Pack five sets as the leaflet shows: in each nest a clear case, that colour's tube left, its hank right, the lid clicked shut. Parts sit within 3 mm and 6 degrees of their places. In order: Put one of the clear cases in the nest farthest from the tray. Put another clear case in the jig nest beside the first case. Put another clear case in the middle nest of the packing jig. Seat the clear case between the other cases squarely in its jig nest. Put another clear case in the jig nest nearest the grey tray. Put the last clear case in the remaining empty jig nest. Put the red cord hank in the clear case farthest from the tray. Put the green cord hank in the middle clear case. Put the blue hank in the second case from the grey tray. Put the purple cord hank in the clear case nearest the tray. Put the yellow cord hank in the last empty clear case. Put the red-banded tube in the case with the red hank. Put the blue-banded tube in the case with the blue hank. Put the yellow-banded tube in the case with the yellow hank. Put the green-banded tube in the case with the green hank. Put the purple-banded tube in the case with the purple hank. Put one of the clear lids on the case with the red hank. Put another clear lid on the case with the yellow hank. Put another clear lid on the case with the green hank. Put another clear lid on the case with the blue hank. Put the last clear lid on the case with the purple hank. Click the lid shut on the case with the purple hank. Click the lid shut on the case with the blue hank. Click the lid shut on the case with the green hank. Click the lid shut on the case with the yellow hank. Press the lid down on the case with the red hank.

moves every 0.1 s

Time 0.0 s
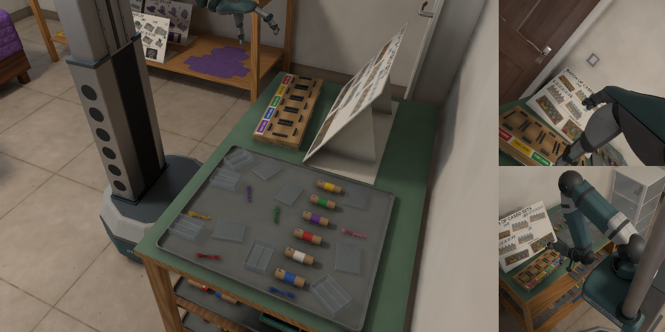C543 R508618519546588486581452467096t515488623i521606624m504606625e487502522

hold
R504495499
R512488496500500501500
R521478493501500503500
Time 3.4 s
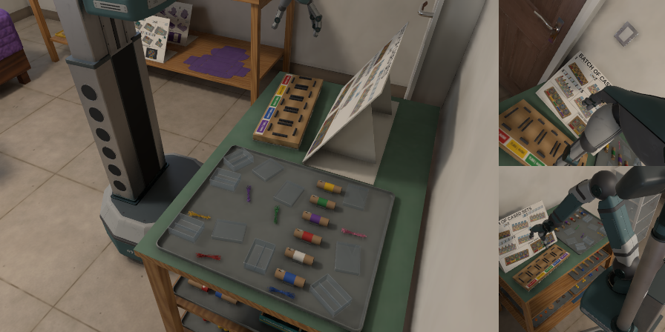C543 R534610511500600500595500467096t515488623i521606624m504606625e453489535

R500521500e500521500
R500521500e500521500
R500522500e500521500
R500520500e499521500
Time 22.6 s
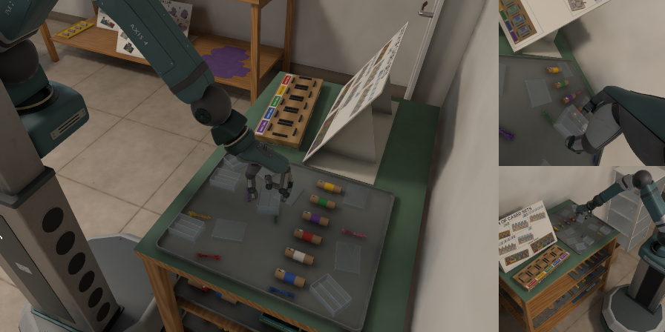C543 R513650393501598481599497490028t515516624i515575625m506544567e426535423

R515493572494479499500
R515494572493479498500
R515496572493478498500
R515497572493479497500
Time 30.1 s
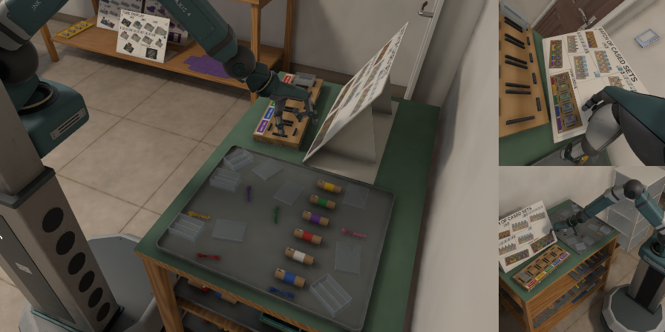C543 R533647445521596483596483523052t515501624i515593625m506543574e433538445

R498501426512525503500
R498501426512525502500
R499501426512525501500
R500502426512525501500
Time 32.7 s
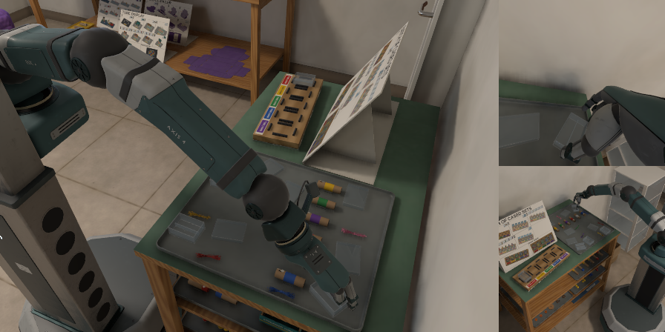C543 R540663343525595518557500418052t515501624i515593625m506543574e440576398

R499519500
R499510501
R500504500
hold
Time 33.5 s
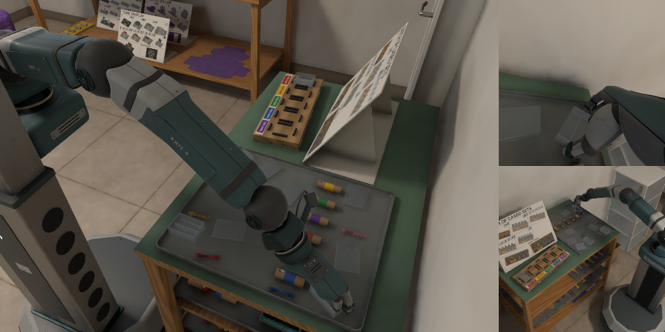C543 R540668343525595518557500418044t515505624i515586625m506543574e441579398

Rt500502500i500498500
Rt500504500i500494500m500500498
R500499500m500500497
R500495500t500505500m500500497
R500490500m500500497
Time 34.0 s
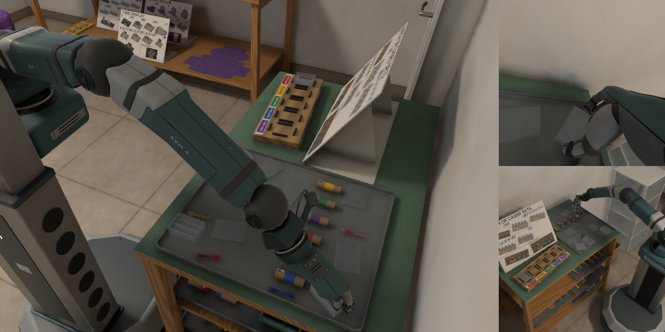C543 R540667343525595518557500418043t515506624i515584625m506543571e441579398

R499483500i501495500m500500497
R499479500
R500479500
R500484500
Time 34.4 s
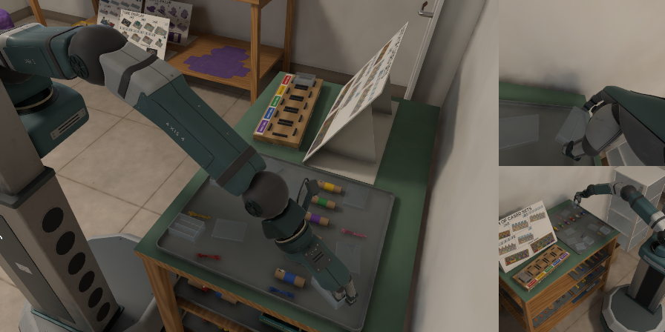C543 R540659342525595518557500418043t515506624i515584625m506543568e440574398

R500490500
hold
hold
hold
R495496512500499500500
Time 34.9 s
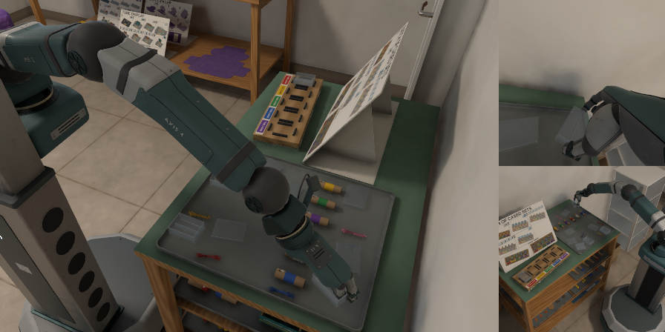C543 R540657342525595518557500418043t515506624i515584625m506543568e439572399

R489492525500498499500
R486488542501497499500
R485489554501496498500
R488490564502495498500
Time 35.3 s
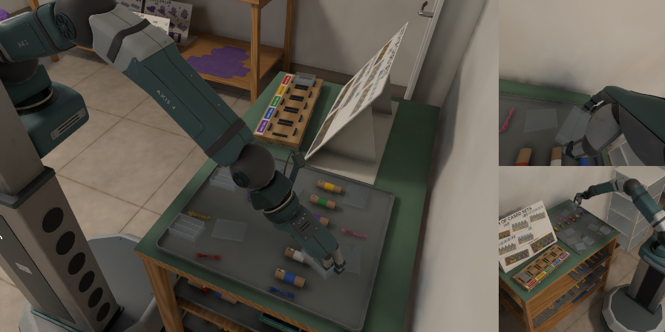C543 R535653357527595519560499420043t515506624i515584625m506543568e436557405

R489492568502495497500
R492493570503494497500
R494495571503494497500
R496496572503493497500
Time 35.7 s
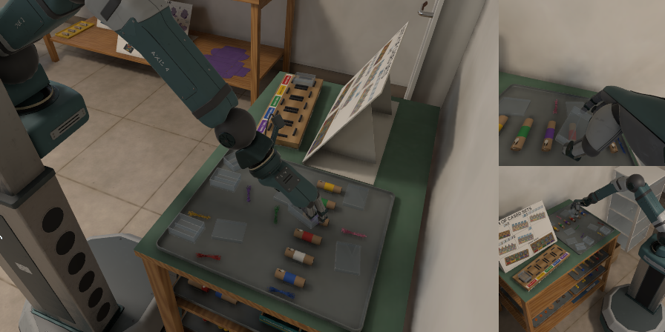C543 R531650385530593524566498425043t515506624i515584625m506543568e433545417

R497496572503493497500
R499497572503492497500
R500498572504492497500
R500499573504492497500
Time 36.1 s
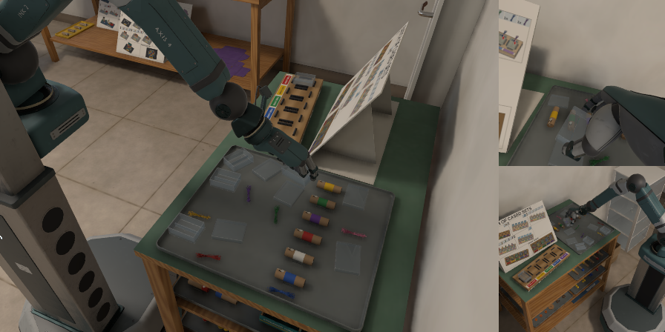C543 R530649413531590530574498432043t515506624i515584625m506543568e432539428

R501498573504492497500
R502499572504491498500
R503500572504491498500t502505500i500495500m500501499
R504501572505491497500
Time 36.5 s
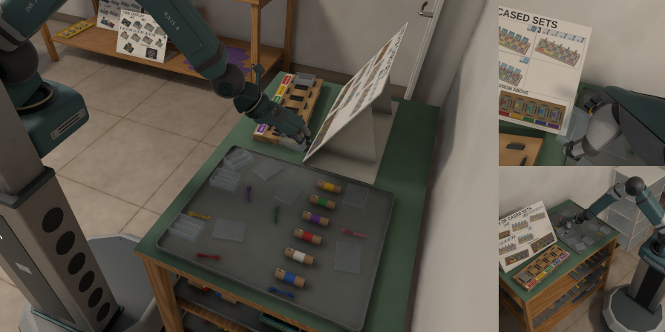C543 R530649442530587539581498441043t515506624i515584625m506544568e432538439

R504501572505491497500
R505502572505491498500
R506502571505491498500t499505500
R507503571505492498500
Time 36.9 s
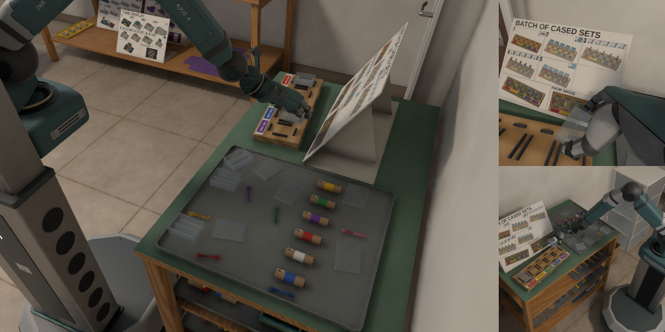C543 R532649470528584547587499451043t516506624i515584625m506544567e434540450

R509503571505492498500
R511505570505492499500
R512506568504492499500
R514507563504493499500
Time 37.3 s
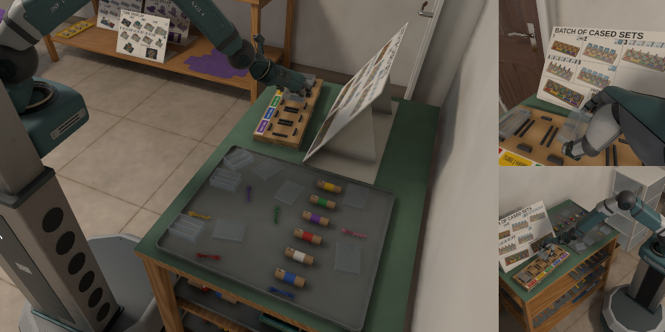C543 R536651499523580555592500461043t515506624i515584625m506544567e438547462

R515507554503495499500
R514506537502496499500
R510504522
R506502510
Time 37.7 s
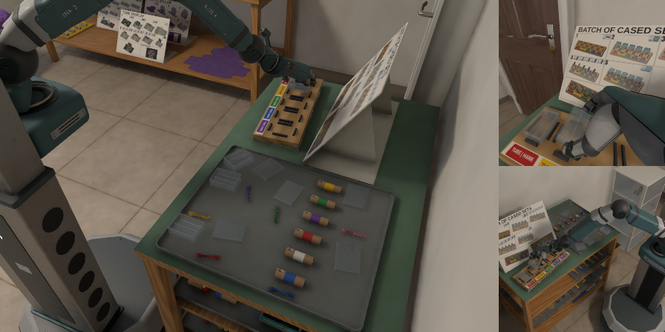C543 R541654515520579558594500467043t515506624i515584625m506544567e441556469

R503501505
R502501503
hold
hold
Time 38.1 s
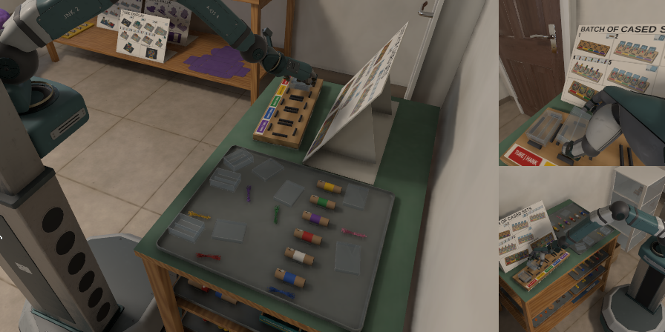C543 R542654517520578559595500467043t515506624i515584625m506544567e441557469

R500500500500500500500
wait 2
R499506501
R498512503
R498513502
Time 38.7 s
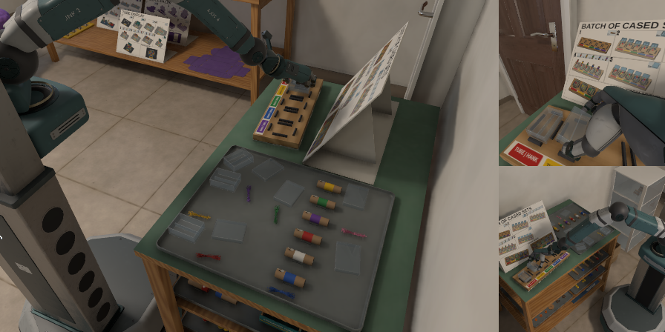C543 R542657518520578559595500468043t515506624i515584625m506544567e442558470

R499510501
R500506501501500499500
R501505503
R501505504
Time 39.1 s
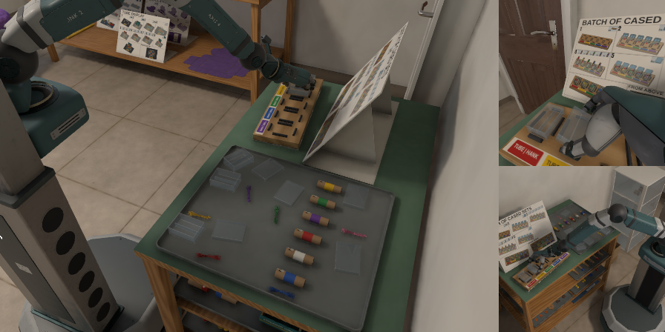C543 R542660518521578560595500468043t515506624i515584625m506544567e443561471

R501504504501500500500
hold
hold
hold
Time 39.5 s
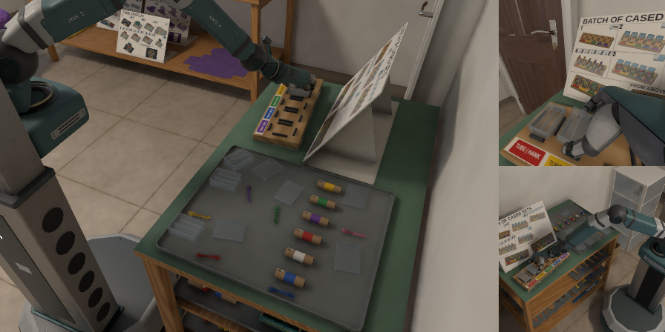C543 R542661519521577560595500468043t515506624i515584625m506544567e443562471

Rt500502500i500497500
Rt501500500i500500501
Rt500498500i500502500
Rt500496500i500504500
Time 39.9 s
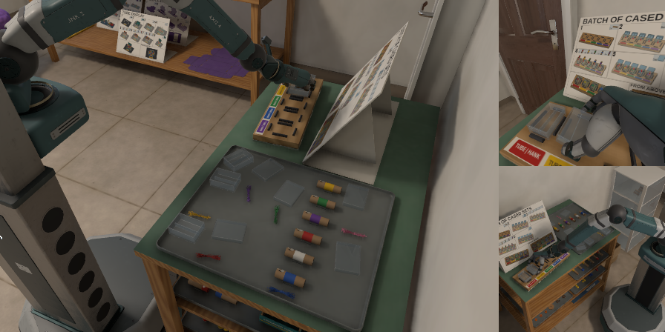C543 R542661519521577560595500468046t515505624i515586626m506544567e443562471

hold
R500500500t500499500i500503500m500500501
R500494499m500499504
R499483499m500499505
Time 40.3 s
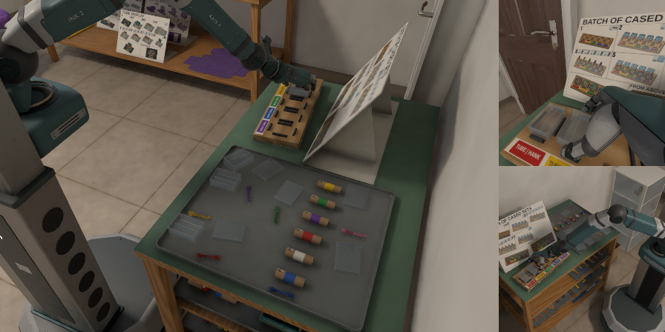C543 R542659519521577560595500467049t515503624i515590626m506544570e443561471

R492476489496498499500m500500505
R481478472489494497500m500500503
R473484459482490495500t500498500i500503500
R470488455478487494500m500500501
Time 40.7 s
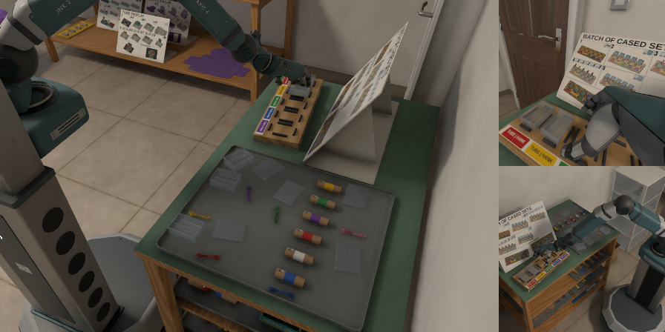C543 R534651507520585548597490478050t515502624i515591626m506543574e438550466

R471493456476485494500
R472495458475484494500
R472497459475484495500
R472498459475484495500
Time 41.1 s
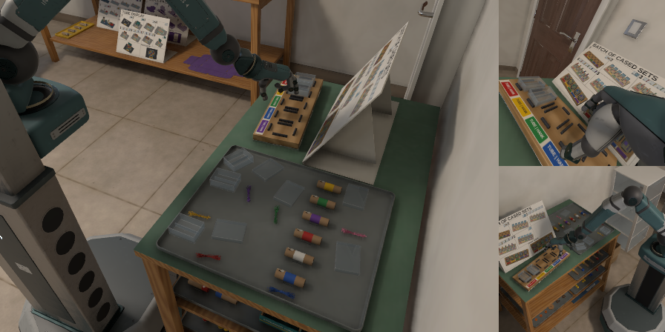C543 R523650488521596521597478504052t515501624i515592626m506544574e431539459

R472500459475484496500
R472501459475484496500
R472502459475484497500
R472504457475485497500
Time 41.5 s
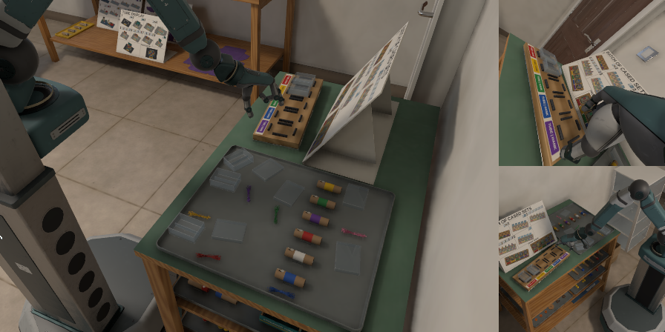C543 R512650471525596492592479534052t515501624i515592626m506544574e425532453

R472506456475485498500
R470508455475485499500
R470509455476487499500
R472512456479489499500
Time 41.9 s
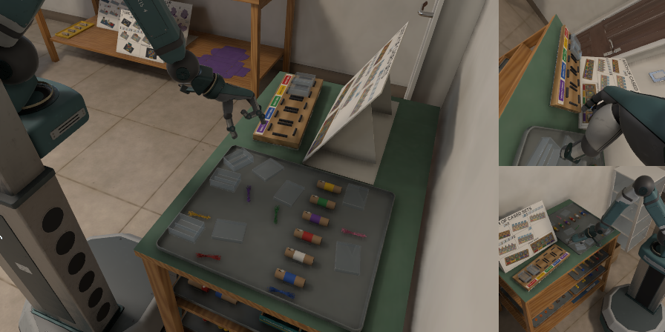C543 R500653452532588466582492556052t515501624i515592626m506544574e421528448

R478512464484492500500
R486511475490496501500
R492507485
R496504492
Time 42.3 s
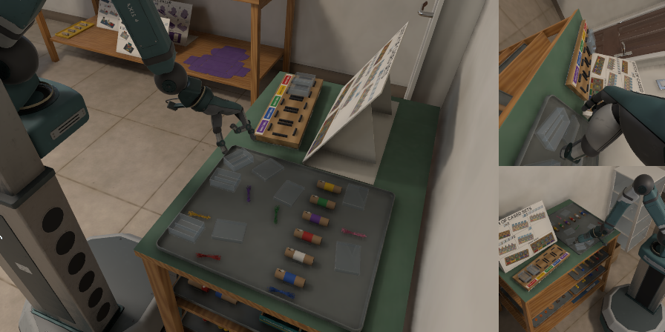C543 R494657443534584457579499561052t515501624i515592626m506544574e422529445

R498502495500501500500
hold
R500501498500500500500
hold
hold
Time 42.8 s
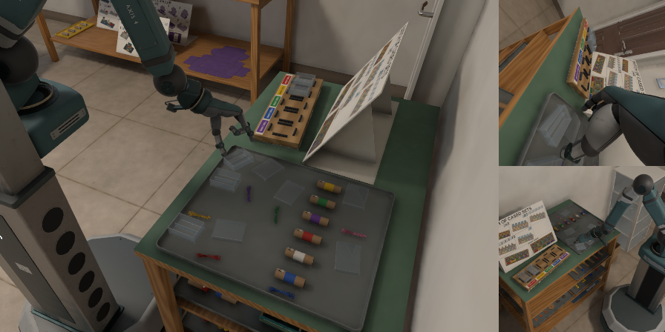C543 R494657442534583456580500561052t515501624i515592626m506544574e423529444

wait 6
R496505497500501500500t500503500
R492510495t500506500i500496500m500500498
R492515495500501501500t500503500i500499500m500499500
R495517497t500505500i500496500m500500498
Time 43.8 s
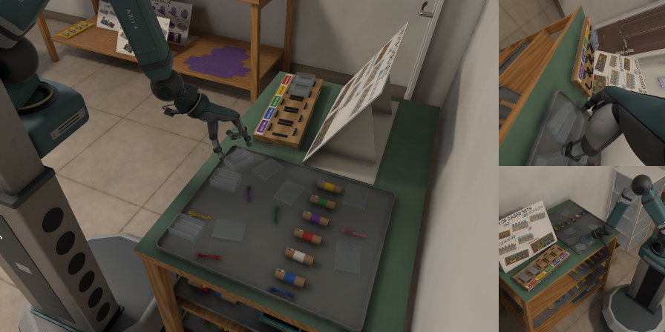C543 R492661441533584456580500560047t515505624i515590626m506543573e425531443

R498516498t500499500i500499500m500500501
R500512499
R500507500
R499505499500500500500t500505500i501501500
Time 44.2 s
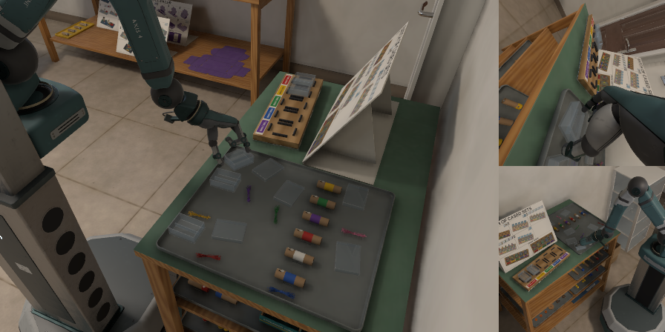C543 R491665440533583456580499560047t515505624i513591625m506543574e429534443

hold
Rt500505500i502499500
Rt500501500i502495501
Rt500502500i502493501m500500497
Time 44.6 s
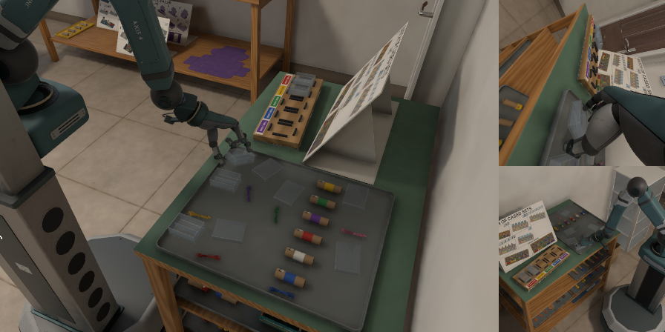C543 R491666440534583456580499559044t515510624i513594625m506543574e429535443

hold
Rm500500497
Rm500500497
Rm500500497
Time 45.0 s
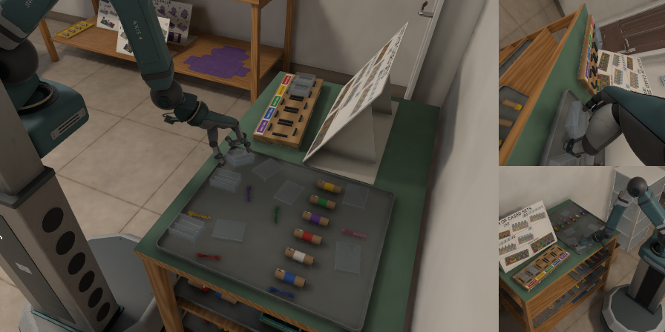C543 R491665441534583456580499559042t515511624i513592625m506544570e429535443

Rm500500497
hold
hold
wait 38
R499501498
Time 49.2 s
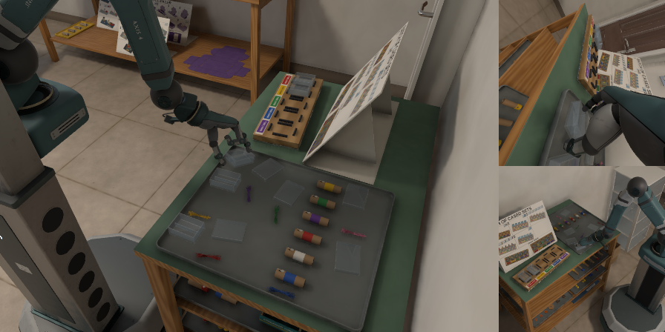C543 R491665441534583456580499559042t515511624i513592625m506544567e429535443

R499493498
R500483496
R503475484500504501500t500503500i501495500
R505474470500507501500
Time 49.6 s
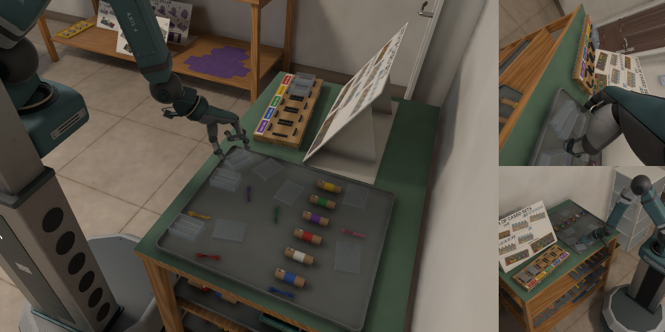C543 R492660438532584455581500558038t515512624i515587626m506544567e424530442

R508478457500510500500t500499500i500497500m500500507
R509483450500511500500t500501500i500497500m500500506
R509489446500512500500t500503500i500496500m500500502
R510492444499512500500t500499500i500499500m500500502
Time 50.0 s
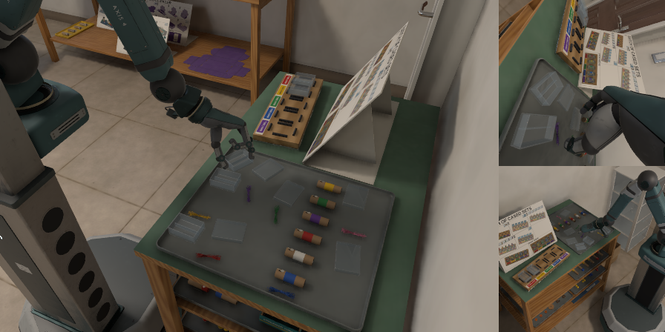C543 R495652420525584451589500545034t515514624i515582625m506543573e419527435

R510496443499511500500
R509498444499511500500t500497500
R508501444499511500500
R509503444499510500500
